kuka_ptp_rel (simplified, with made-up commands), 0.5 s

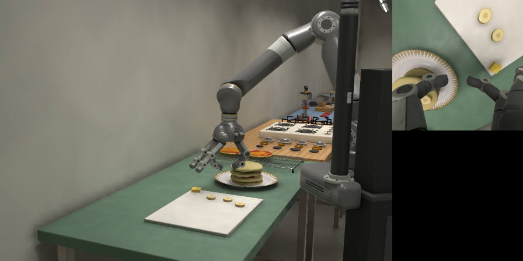R joints -16 19 46 119 -32 56 -37, 305 378 86, 0 2 -100, -7 100 2, 38, tips 0 -32 158, 30 125 157, 0 29 160, -30 125 157. Torso joints 666. Base. Camera -1220 970 510, 94 -29 -17, -29 -96 1

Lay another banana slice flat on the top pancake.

PTP_REL {A1 -16.83, A2 7.66, A3 -2.61, A4 -4.48, A5 -6.86, A6 -0.74, A7 18.20}
GRIP(37.4)
